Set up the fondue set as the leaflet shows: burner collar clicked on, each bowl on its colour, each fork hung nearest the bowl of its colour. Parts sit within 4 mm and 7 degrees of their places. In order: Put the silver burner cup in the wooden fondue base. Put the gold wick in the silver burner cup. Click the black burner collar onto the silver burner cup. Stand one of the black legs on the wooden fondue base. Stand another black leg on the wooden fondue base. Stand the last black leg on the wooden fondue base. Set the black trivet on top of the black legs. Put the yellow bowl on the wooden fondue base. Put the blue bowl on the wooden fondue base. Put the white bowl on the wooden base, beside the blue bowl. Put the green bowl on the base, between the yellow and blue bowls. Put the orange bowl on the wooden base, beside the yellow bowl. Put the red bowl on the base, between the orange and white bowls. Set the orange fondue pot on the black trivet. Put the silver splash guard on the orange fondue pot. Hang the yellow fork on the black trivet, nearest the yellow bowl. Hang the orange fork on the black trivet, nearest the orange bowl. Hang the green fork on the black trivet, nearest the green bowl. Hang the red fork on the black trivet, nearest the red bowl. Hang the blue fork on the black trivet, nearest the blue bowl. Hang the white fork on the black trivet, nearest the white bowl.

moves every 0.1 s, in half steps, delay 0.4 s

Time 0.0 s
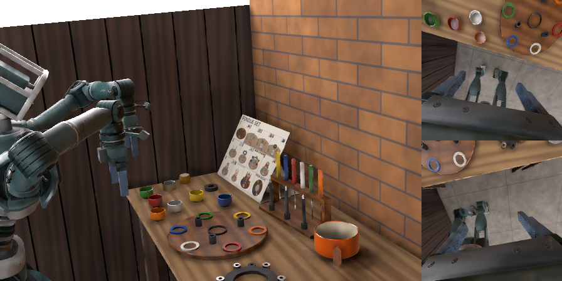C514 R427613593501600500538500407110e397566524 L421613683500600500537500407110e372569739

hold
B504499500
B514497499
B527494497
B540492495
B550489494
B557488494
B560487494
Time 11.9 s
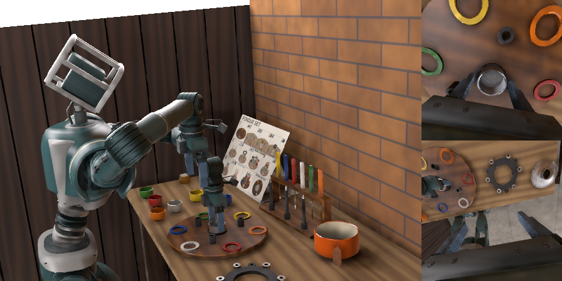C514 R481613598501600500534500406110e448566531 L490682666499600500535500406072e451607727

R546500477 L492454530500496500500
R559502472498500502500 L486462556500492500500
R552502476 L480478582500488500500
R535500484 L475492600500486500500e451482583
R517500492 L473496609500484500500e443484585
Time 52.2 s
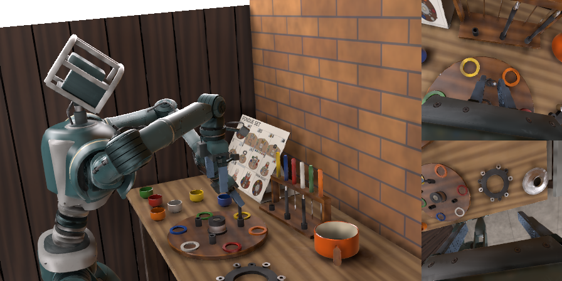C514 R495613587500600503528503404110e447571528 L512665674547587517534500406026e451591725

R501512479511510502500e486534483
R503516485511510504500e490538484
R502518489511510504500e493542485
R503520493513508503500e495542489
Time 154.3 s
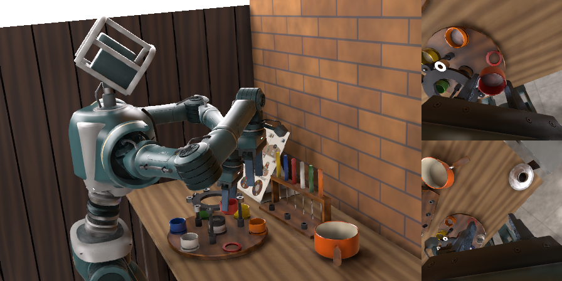C514 R520610581500600500465500406071e486577518 L502656634487599506458500409056e481589699

L498516500
L500508500
hold
hold
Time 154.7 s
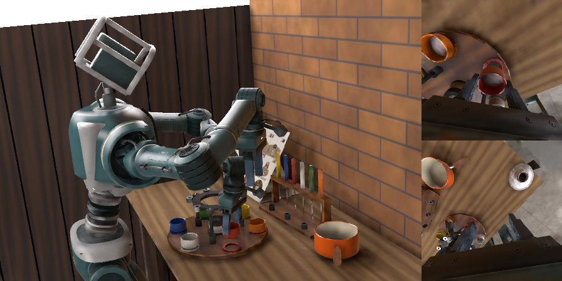C514 R520610581500600500465500406071e486577518 L502672634488599507451500413056e481597697

hold
hold
hold
L500508498
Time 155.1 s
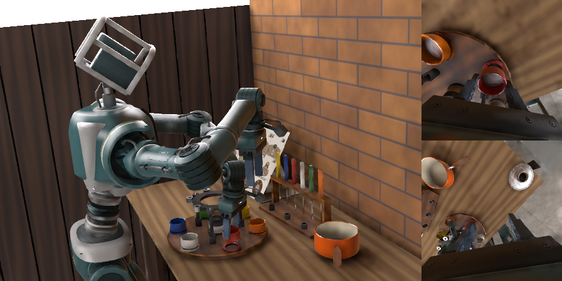C514 R520610581500600500465500406071e486577518 L502674634488599507451500413056e481598697

L497516497
L497522497
L499524496
L500518498
L500512500500502500515
hold
L500502500
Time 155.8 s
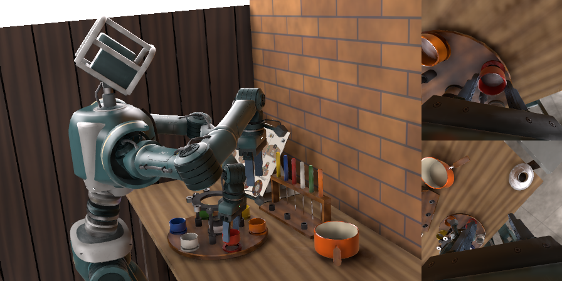C514 R520610581500600500465500406071e486577518 L501678633488599507451500413056e481600696

hold
hold
hold
R512512508500504500460 L500482500
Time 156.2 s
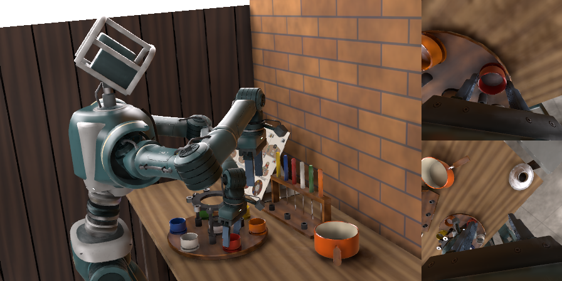C514 R520610581500600500465500406071e486577518 L501680633488599507450500413070e481601695

R526526517500508500460 L500460500
R545544527500512500461 L500434500500498500500
R559556534500516500500 L500416500500494500500
R566564538500518500500 L502402500500492498500e502438516
R566564538500518498500 L502398500500492498500
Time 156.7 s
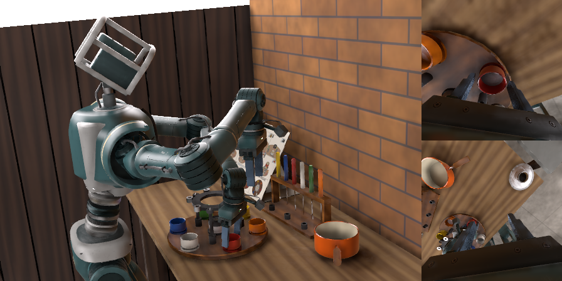C514 R522612583500600500463500407061e488577520 L501677633488599507450500413071e481599696

R566564538500518498500 L500394500498490498500
R566564538502518498500 L500396500498490498500
R566564538502518498500 L499400504500490498500
R566562538500518498500 L496408511500490498500
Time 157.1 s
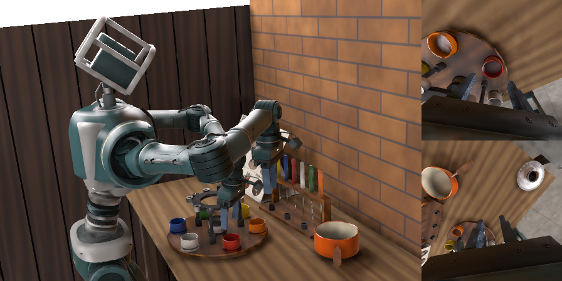C514 R535624590499600500453500412026e497576527 L501658633489599506454500411071e481587699

R566562540500518498500e543510564 L492424526500490498500
R566562540500518498500 L485442542500490498500
R566562540502518498500 L477462563500490498500
R564562539502518498500 L470478578500490498500e469482583
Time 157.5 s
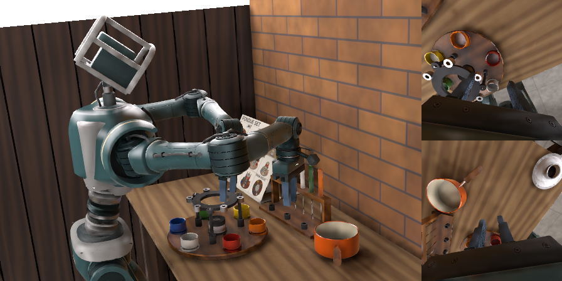C514 R549638598500600500441500419026e507578539 L501636634490599504461500408071e480576703

R552560531500514498500 L467492591500490500500e461488591
R536556523500510498500 L465498598500490500500e454496594
R519542510 L465502598500490498500e447502592
R507528503 L463502599500490498500e438504590
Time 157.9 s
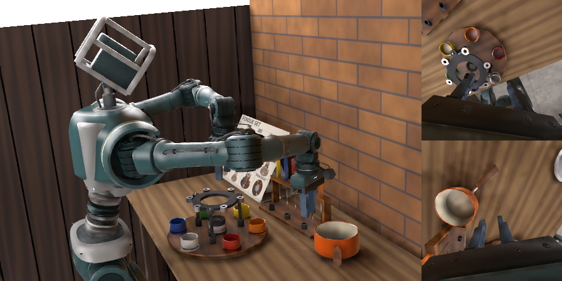C514 R563652607499600500431500428026e515583553 L497625644492600503468500405071e475571716

R502514500 L463500599502490498500
R500508502 L463500601502490498500
L465500600500490500500
R500500500 L465502598500490500500
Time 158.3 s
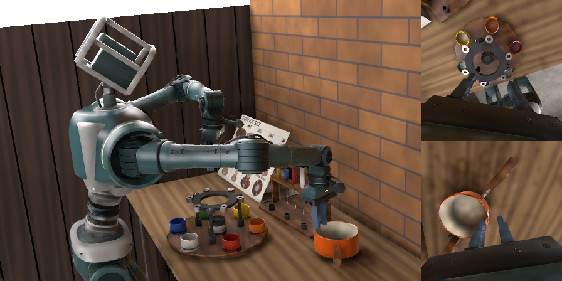C514 R569662611500600500426499432026e518588560 L490625665494600501475500403071e463570737

L465502598500490498500e403514563
L463500599502490498500e398514556
L463500599502490498500e394514546
L465500598500490498500
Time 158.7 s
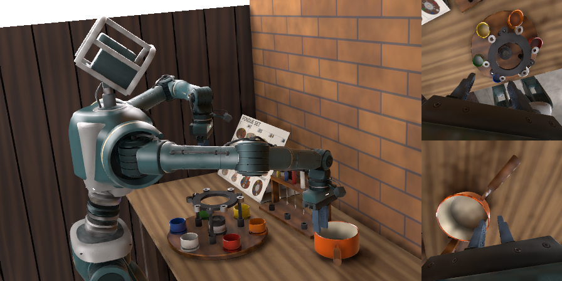C514 R569664611500600500427500432026e518588560 L482624687495600501483500402071e445573754

L465500600500490498500
L463500601502490500500
L463500599502490500500
L466500594502490498500
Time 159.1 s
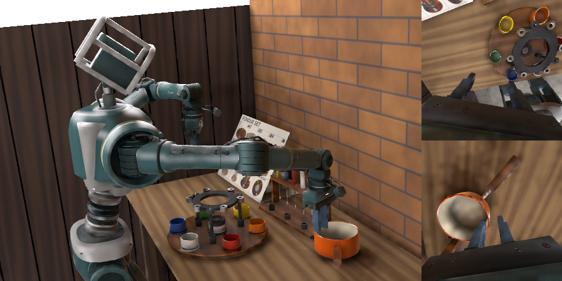C514 R569664611500600500427500432026e518588560 L474625708498600500490500401071e422577764

L472500578502492498500
L480500556
L492500526500498500500
L498500509
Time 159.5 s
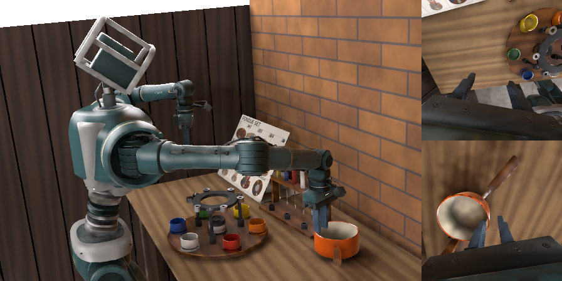C514 R569664611500600500427500432026e518588560 L466625729499600500497500400071e400582767

hold
hold
R505510505500502500500
R510524510500504500500
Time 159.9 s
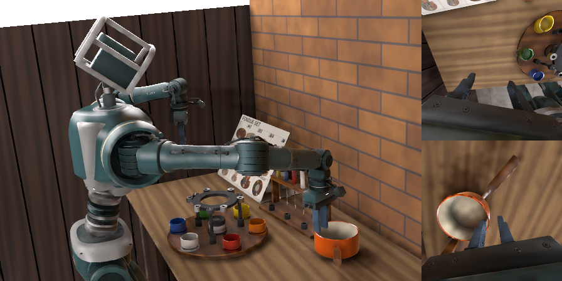C514 R569664611500600500427500432026e518588560 L463625739500600499501499400071e394584766

R508542510500504500500
R505554505
R502558502
R502556500
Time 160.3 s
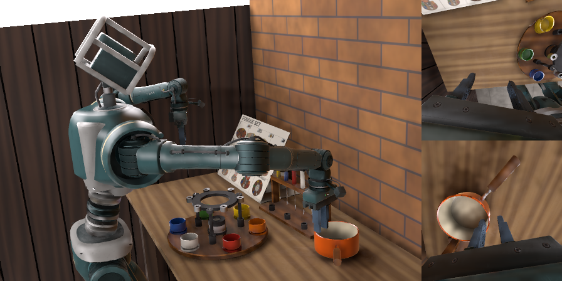C514 R570665611500600500426500433026e519590562 L463625739500600500501500400071e394584766

R500540500
R500522500502500500474
R500508500
R500504500
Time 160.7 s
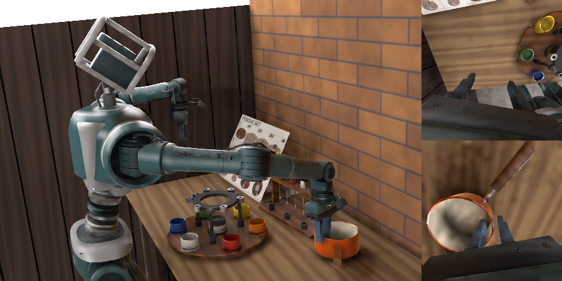C514 R571677612500600500425500434026e519596566 L463625739500600500501500400071e394584766

R500502500
hold
hold
hold
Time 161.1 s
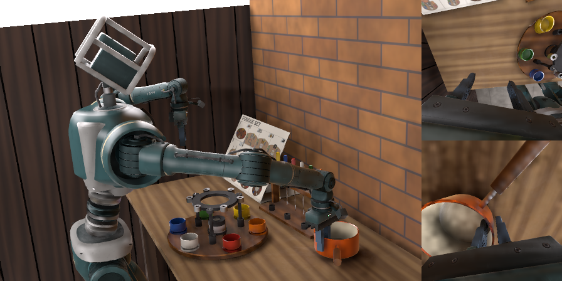C514 R571681612500600501425500434010e519598567 L463625739500600500501500400071e394584766

hold
R496480501
R488454503
R473432516498500500500
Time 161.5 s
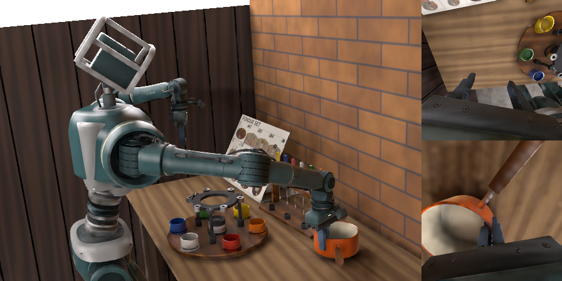C514 R572681612502600502424502435004e519598566 L463625739500600500501500400071e394584766

R449418528
R428420535
R422426538502498500500e492452473
R420430538500498500500e495456487
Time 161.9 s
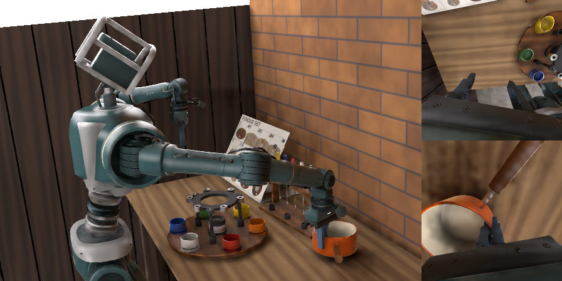C514 R570676613499600500425499434004e519594564 L463625739500600500501500400071e394584766

R419428539e493456487
R419428539
R419430541502498500500
R417434541
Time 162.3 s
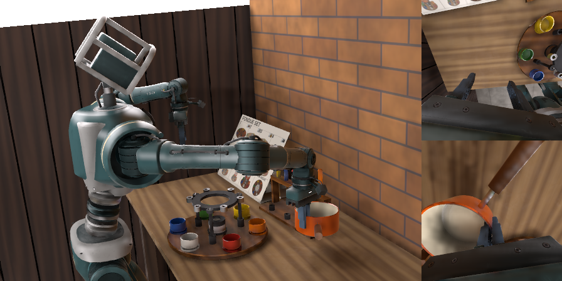C514 R552659621498600499425498433004e517584559 L463625739500600500501500400071e394584766

R415438542
R413448542
R410462545502498498500
R406476546e505474540
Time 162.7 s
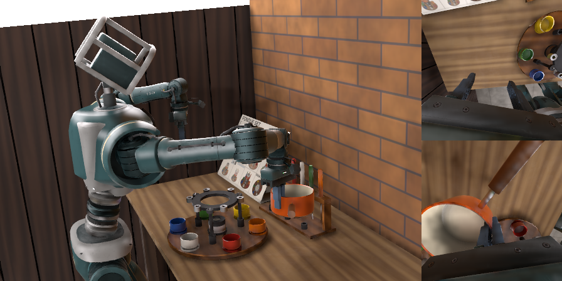C514 R536647628498600498426497433004e517577559 L463625739500600500501500400071e394584766

R402486547503498497500e505476548
R400492547e504480556
R400494547503498497500e504484565
R402494547e501484576
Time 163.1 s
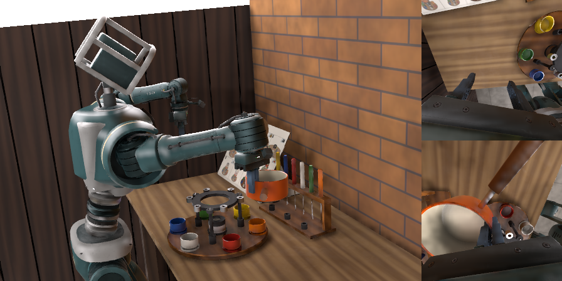C514 R517638637498600498427497432004e517571565 L463625739500600500501500400071e394584766

R404496546503498497500e496484583
R415506540503498497500e495492577
R435514531e494498563
R465522516e497508540
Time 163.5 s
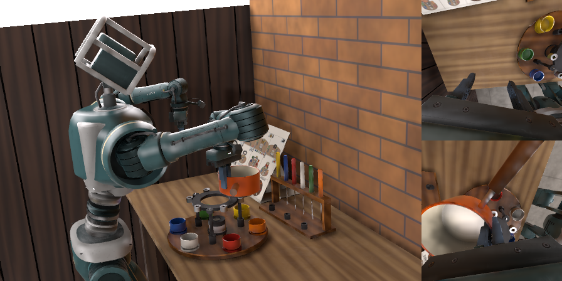C514 R495637647499600499427499432004e518568580 L463625739500600500501500400071e394584766

R489522507e500510516
R500514500e501506504
R502504500e498500502
hold
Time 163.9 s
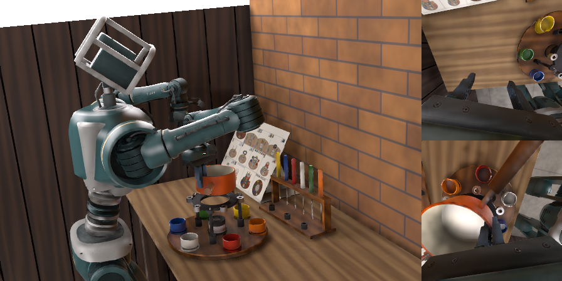C514 R479640655500600500428500431004e517568594 L463625739500600500501500400071e394584766

R500496502503500495500
hold
hold
hold
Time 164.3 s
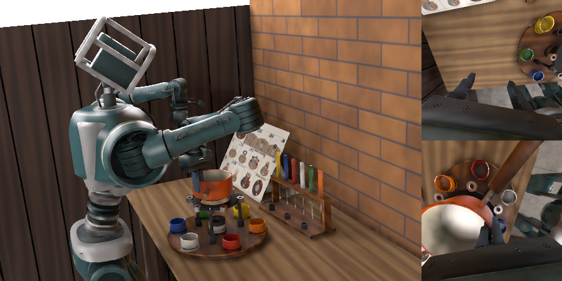C514 R478643655500600500428500431004e518569594 L463625739500600500501500400071e394584766

R503504503503506497500
R506512509505510495500
R504516507505508495500
R501516504
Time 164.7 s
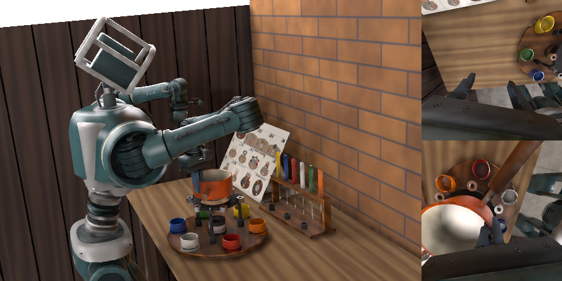C514 R478643655501600501428501431004e517569594 L463625739500600500501500400071e394584766

R500512500
R502510500500500500518
hold
R500502498
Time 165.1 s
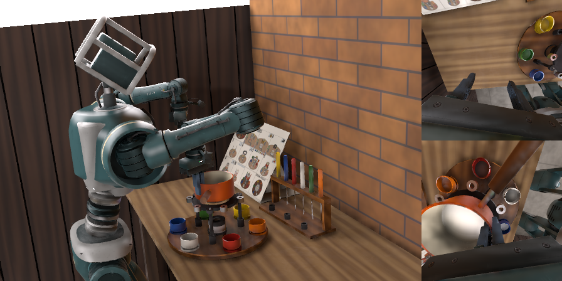C514 R479647656503600503424504435004e518571595 L463625739500600500501500400071e394584766

hold
hold
R500500500
hold
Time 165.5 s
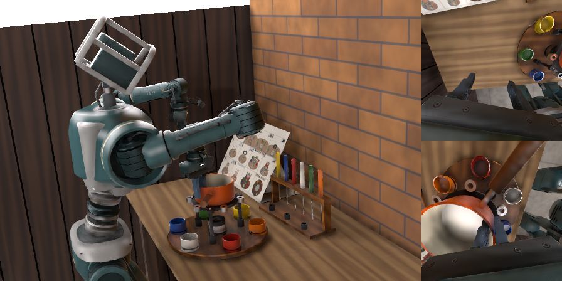C514 R479649656502600503424504435022e518571596 L463625739500600500501500400071e394584766

hold
R500482500
R500460500
R502436498
R502426491500500500540
R508434474500498500540
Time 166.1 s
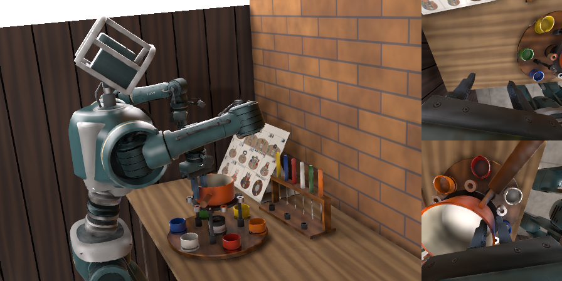C514 R479648656502600503424504435022e518571595 L463625739500600500501500400071e394584766

R514450454498494500540
R523472429498492502540e497488415
R529488411498490502532
R532496398498490502500
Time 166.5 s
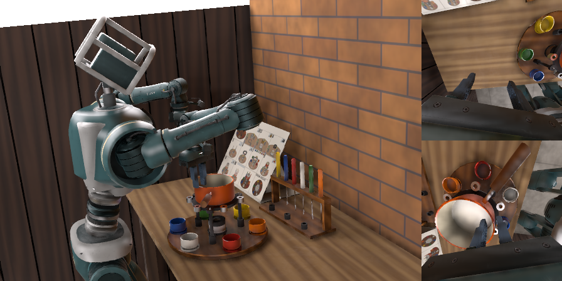C514 R479635655503600503424504435029e517564589 L463625739500600500501500400071e394584766

R532500396496488501500
R532500396496488501500
R532500396497488503500
R534500394498488502500
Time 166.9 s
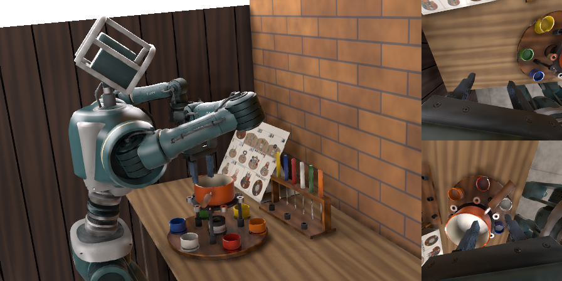C514 R485629639502600503429503430065e516564566 L463625739500600500501500400071e394584766

R534502394498488500500e424540380
R532506398496490501500e419542395
R533512400496490501500e411544405
R533522402498488500500
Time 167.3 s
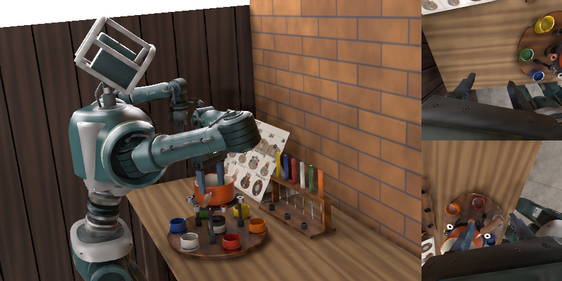C514 R492629616500600502435502424074e505572538 L463625739500600500501500400071e394584766

R533532402498488500500
R532544405498488500500
R530550407498488500500
R531552409498488498500
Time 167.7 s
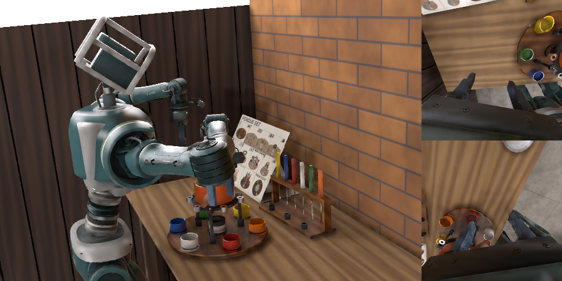C514 R499631594500600501441501419074e486582517 L463625739500600500501500400071e394584766

R533554409498490498500
R533554409500490500500
R530554407500488500500e445520492
R530554407498488498500
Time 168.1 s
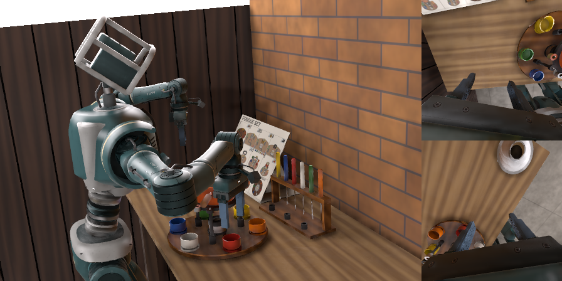C514 R506640574499600501449500414074e466591508 L463625739500600500501500400071e394584766

R531554409498488498500
R531556409498488500500
R529554411500490498500
R524554423500492498500e494502499
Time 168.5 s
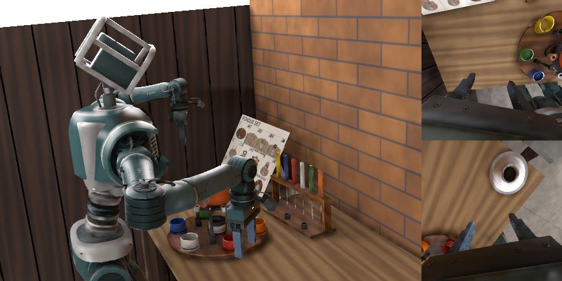C514 R512652554499600501457500410074e454594505 L463625739500600500501500400071e394584766

R517552441500492498500e504504501
R511542469e511502502
R504532491e511500502
R502518500
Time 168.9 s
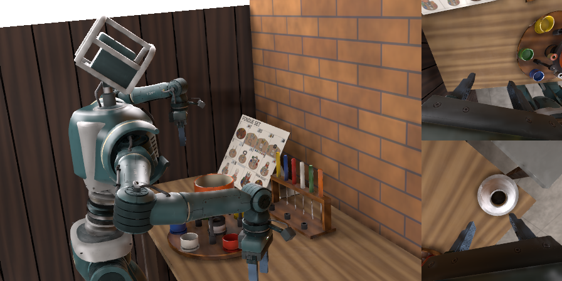C514 R518664535500600500464500407074e451594505 L463625739500600500501500400071e394584766

hold
R500502500
hold
hold
